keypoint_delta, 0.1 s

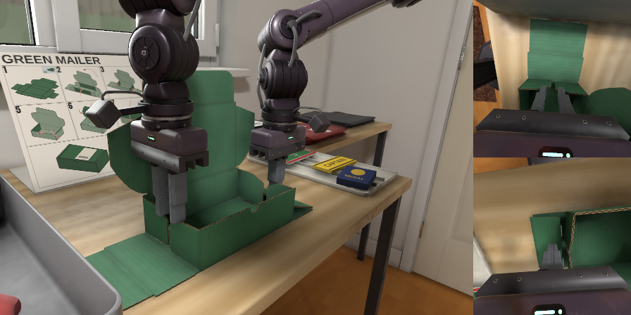R 84 243 588, 0 100 0, -70 0 -71, 0. L -85 209 413, 1 100 -1, -72 2 70, 23. Base. Camera 276, 1 30 95, 100 -4 0

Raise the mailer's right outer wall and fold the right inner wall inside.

R503474504499500500499500500 L500509498498500501504499495 B500500500
